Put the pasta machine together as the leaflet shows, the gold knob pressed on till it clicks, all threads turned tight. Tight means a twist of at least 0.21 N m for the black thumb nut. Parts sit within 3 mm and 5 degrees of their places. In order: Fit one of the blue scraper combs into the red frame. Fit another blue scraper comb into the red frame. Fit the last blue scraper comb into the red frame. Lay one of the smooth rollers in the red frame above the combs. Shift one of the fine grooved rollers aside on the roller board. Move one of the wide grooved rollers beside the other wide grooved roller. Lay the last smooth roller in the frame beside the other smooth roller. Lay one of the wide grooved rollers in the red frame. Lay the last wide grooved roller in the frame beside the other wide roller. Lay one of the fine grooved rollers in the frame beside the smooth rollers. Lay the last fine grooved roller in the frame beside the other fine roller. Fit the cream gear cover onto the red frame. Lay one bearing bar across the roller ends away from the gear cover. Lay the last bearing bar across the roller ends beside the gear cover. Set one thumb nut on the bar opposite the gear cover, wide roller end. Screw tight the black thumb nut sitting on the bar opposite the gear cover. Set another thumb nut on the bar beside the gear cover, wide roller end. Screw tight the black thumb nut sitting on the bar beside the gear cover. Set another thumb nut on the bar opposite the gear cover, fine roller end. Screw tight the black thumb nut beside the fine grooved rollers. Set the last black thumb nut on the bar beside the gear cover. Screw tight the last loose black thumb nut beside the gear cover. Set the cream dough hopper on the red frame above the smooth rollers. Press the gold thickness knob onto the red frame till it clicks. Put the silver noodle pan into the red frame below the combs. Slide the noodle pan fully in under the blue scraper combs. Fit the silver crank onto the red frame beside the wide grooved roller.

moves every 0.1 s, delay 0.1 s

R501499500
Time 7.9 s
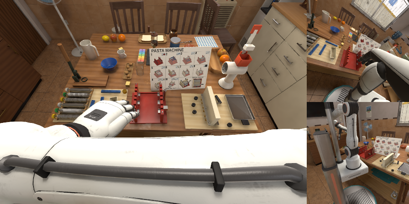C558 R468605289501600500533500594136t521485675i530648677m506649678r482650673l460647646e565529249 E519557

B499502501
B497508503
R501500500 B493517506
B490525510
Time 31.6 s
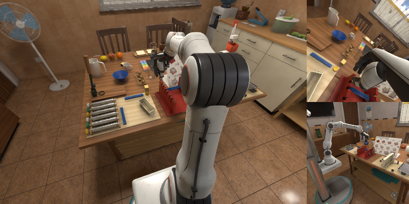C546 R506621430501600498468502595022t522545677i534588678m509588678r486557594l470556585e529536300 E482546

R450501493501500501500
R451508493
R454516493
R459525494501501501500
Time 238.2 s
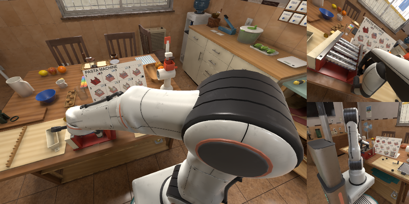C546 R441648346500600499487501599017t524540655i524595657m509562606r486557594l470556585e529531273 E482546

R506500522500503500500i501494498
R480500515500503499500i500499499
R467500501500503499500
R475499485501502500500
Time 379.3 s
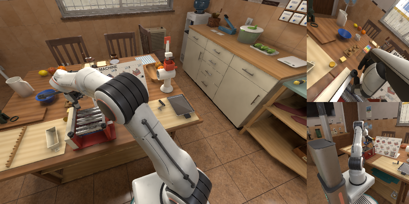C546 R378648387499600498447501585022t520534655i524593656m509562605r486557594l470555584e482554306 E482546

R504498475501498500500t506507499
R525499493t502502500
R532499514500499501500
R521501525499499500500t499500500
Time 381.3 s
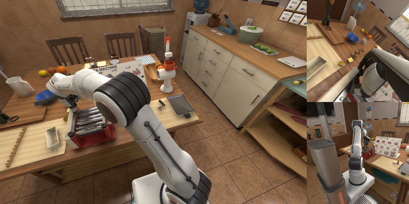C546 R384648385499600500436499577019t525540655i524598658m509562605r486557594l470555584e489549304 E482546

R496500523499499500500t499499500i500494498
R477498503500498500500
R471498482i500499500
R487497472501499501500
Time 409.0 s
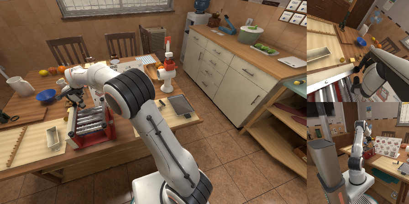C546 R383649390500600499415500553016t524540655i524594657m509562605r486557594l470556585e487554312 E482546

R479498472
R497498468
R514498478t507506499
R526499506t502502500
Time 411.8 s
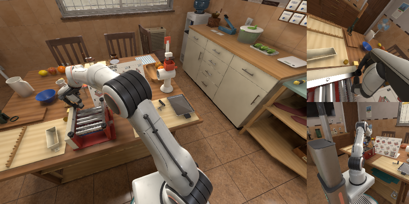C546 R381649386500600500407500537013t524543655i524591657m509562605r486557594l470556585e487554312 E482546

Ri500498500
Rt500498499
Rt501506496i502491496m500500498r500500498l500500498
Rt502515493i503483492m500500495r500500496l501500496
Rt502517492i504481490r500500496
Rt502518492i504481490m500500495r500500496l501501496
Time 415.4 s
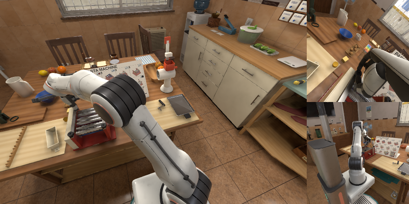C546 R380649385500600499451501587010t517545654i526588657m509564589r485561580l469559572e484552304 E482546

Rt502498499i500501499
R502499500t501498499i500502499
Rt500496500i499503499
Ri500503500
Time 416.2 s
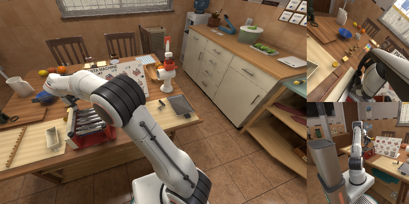C546 R381649385500600499452501588015t521541654i525593656m509561597r486558586l468557577e483552304 E482546

Rt503500501i499500501m500500509r500499504l502498508
Rm500501506r499500503
Rl501499505
R501495499t501500500m500500502r500500503
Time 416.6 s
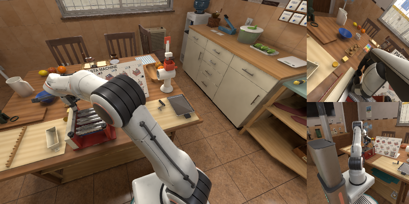C546 R381649385500600499452501588016t523541655i524593657m509562604r486558590l470556583e483552304 E482546

R501487499r500500503
R501481500m500500501r500500503l501500501
R502480500r500499502
R502486499
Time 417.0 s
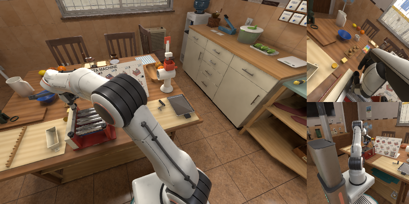C546 R381642385500600499452500588016t524541655i524593657m509561605r486557593l470555585e485551303 E482546

R501493499
hold
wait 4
Rt500496505i500506507m500500506
Rt500481517i499522518m498507531
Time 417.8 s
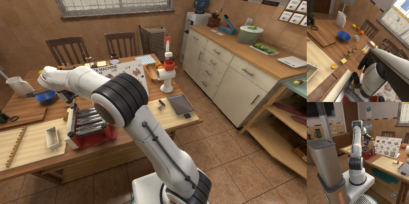C546 R380641385500600499452501588017t524540656i524595659m509561607r486557593l470555585e485551303 E482546

Rt500461521i501540520m498537560
Rt499456515i510545511m499572562
Rt499465504i506526502m502571538
Rt498483498i507512498m502550510
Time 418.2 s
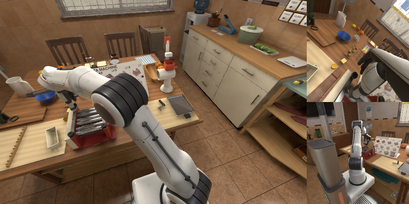C546 R380641385500600499452501588123t523492677i531646678m507627678r486557593l470555585e485551303 E482546

Rt498492498m501523500
Rm500510499
hold
R501498499500498500500t500503501i500497501m500497500
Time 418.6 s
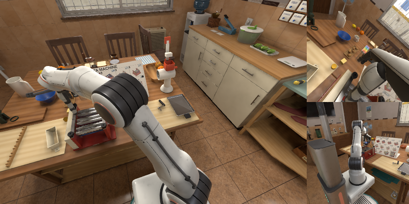C546 R380641385500600499452501588136t521484675i533648677m509649678r486557593l470555585e485551303 E482546

R498497495501493500500t500508502i500491501m500491500
R494495490501488500500t500513501i500488500m500488500
R492493486500485500500t500513500i500491499m500488500
R491493485500483500500t500510499i501491499m500488500
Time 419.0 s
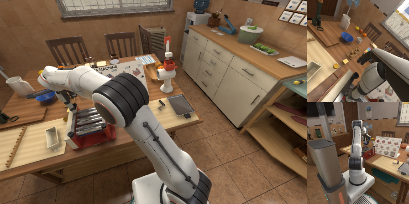C546 R378640382501600500441500580120t522496677i533636678m509638678r486557593l470555585e486550302 E482546

R490494485500482500500t500510500i500488500m500488500
R490495484499481501500t500513500i500487500m500488500
R491496484499482501500t500514500i500487500m500488500
R491496485499482501500t500511500i500488500m500488500
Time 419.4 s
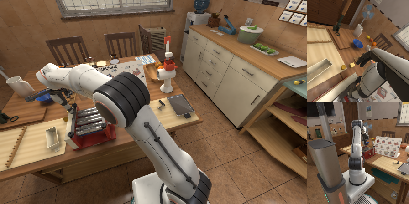C546 R374638376501600501420501561091t522510677i533622678m509623678r486557593l470555585e486550302 E482546

R490497485499482501500t500509500i500495500m500495500
R490499485499482501500t500503500i500496500m500495500
R490499485499482501500t500503500i500498500m500496500
R491499485499482501500t500501500m500498500
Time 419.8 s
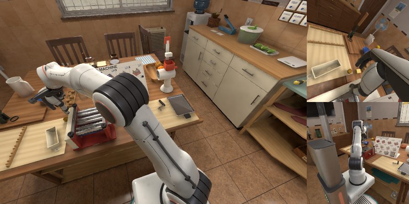C546 R369637369501600501407500536072t522520677i533613678m509614678r486557593l470555585e485552304 E482546

R491499484499482500500t500511499i500494500m500495499r500501497l500500498
R490499484499482500500t500501500i500499500m500499500r500500501l500500501
R490500484499482501500t500499500r500500501l500500501
R490501484499482501500l500500501
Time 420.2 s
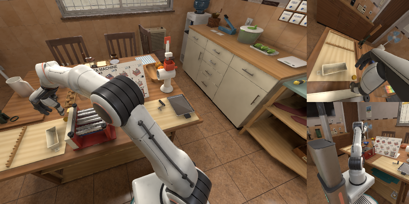C546 R363637362501600501400501506066t521523676i533610678m509610678r486557594l470555585e481556306 E482546

R490504484499481500500
R490508485499481500500
R490513485498482500500
R491517484498482500500
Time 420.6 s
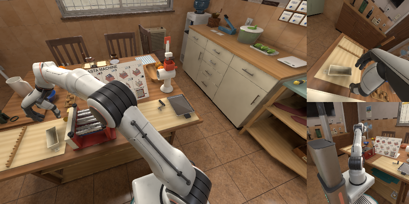C546 R358641355501600501403501477068t521522676i533611678m509611678r486557594l470555585e475563310 E482546

R491522484499482500500
R490526485499482501500
R490529485499483500500
R492530487499485500500
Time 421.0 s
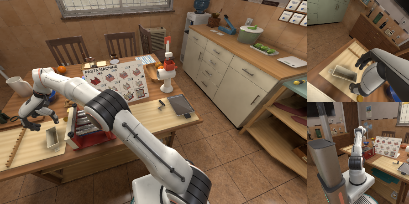C546 R354652349500600501413501451068t521522676i533611678m509611678r486557594l470555585e467576314 E482546

R496527491500491500500
R500522497500497500500
R501511499
hold
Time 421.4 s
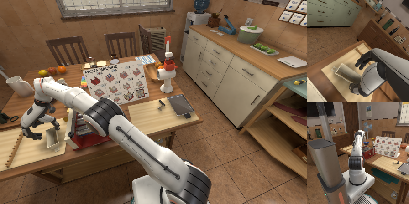C546 R352662347501600501418501443068t521522676i533611678m509611678r486557594l470555585e463583315 E482546

hold
hold
R501499500
hold
hold
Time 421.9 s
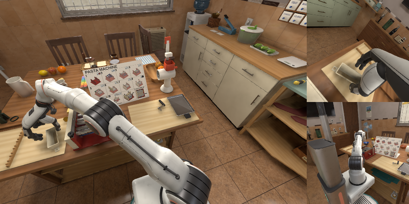C546 R352662347500600500417501444068t521522676i533611678m509611678r486557594l470555585e463583315 E482546

hold
R503503497499499501500
R505508495498498501500
R504511496
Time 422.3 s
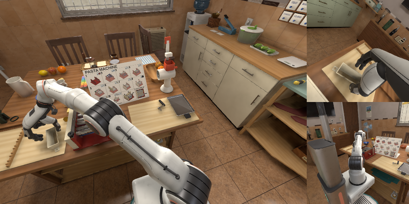C546 R353665346500600499418499442068t521522676i533611678m509611678r486557594l470555585e464582315 E482546

R502511498
R501511499
R501511499
R501510499
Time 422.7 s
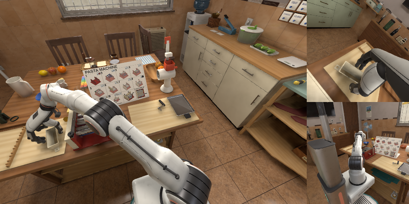C546 R353670345500600498418499442068t521522676i533611678m509611678r486557594l470555585e463584315 E482546

R501509500
R501505500
hold
hold
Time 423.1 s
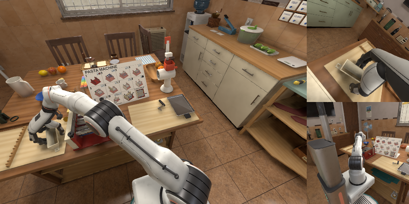C546 R353672345500600499418499442068t521522676i533611678m509611678r486557594l470555585e463585316 E482546

Rt500503500i500498500m500497500
Rt500505500i500495500m500495500
Rt500505500m500495500
Rt500504500i500495500m500495500
Rt500504500i500495500m500495500
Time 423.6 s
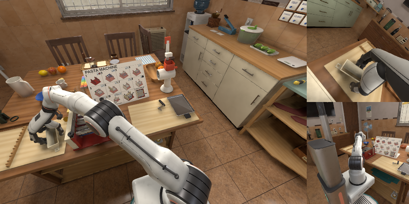C546 R353672345500600499418499442057t522527676i533605678m509605678r486557594l470555585e463585316 E482546

Ri500495500m500495500
Rt500504500i500495500m500495500
Rt500504500i500495500m500495500
Rt500504500i500495500m500495500
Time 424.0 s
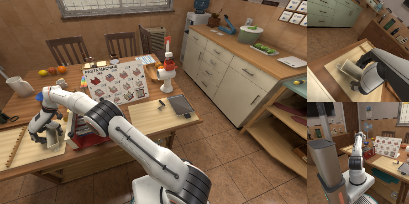C546 R353672345500600499418499442046t522531676i533599678m508598678r486557594l470555585e463585316 E482546

Rt500504500i500495500m500495500
Rt500504500i500495500m500495500
Rt499500500i500495500m500495500
Rt500503499i500499499m500499499
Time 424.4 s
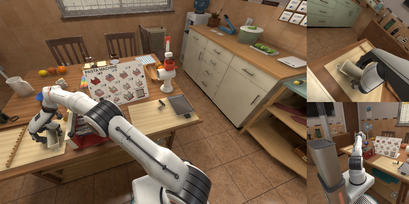C546 R353672345500600499418499442039t522533677i534594678m509593678r486557594l470555585e463585316 E482546

Rt500510498i500497499m500497498r500501497l501500497
Rt501517496i499496498m500495497r500500496l501501496
Rt501516497i499493499m500493498r500500496
Ri499492498m500492497r500500496l501501496
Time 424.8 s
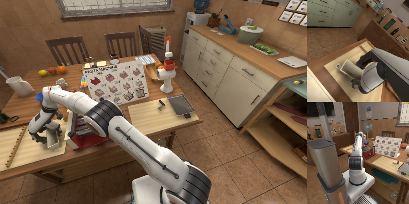C546 R353673345500600499418499442036t522536676i533594678m509594678r486557590l470556581e463585316 E482546

Rr500500496
Rr500500496l501501497
Rr500501496l500501497
hold
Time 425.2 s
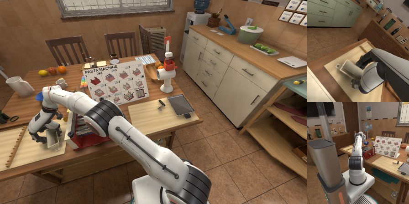C546 R353673345500600499418499442036t522536676i534593678m509593677r486558584l470558576e463585316 E482546

R501497499r499501496l500501497
R501488499
R502478500r499501497l500501497
R504471501500502500500
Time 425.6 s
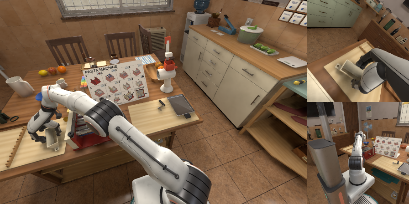C546 R353666346500600499418499443036t522536676i534593678m509593677r486559581l469559573e463583315 E482546

R506470501500504500500r500502498l500501498
R511467503500509500500
R517466505500515500500
R520465507500518500500
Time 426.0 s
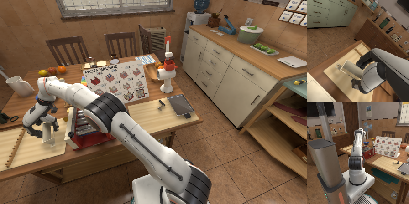C546 R357654347499600499411499455036t522536676i534593678m509593677r486560579l469560572e470570312 E482546

R521467507500518500500
R521472507500518500500
R521477506500518499500
R520482506500518499500
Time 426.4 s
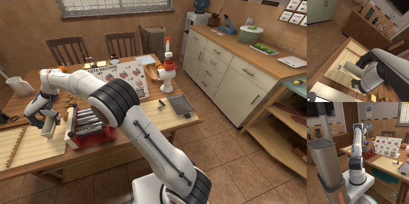C546 R367642351499600498401499485036t522536676i534593678m509593677r486560579l469560572e482555306 E482546

R520485507501519499500
R521490507501518499500
R520494506501517500500
R520497506501518500500
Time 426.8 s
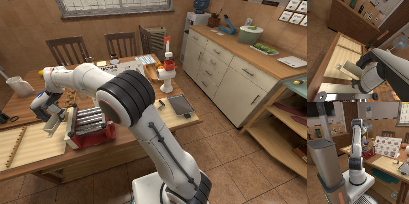C546 R375638354499600499401499511036t522536676i534593678m509593677r486560579l469560572e491546300 E482546

R520498506500518499500
R520499506500518499500
R520500506501518499500
R520499506501518499500
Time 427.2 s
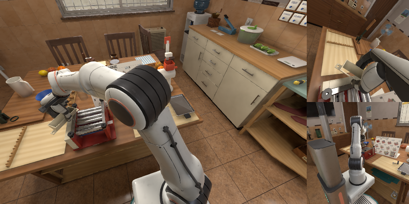C546 R384638357498600498409499542036t522536676i534593678m509593677r486560579l469560572e498541295 E482546

R520498506501518499500t502514497r499501500
R521498507501518499500
R520498506501518499500
R520497507501518498500
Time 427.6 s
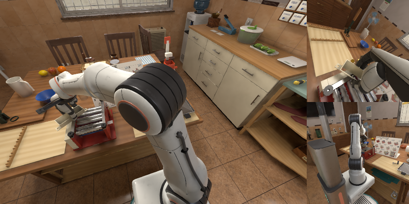C546 R392638360498600499422499563036t522536676i534593678m509593677r485561579l469560572e504538290 E482546

R520496507501518498500
R520495507501518498500
R520494506501518498500
R519493507501518498500
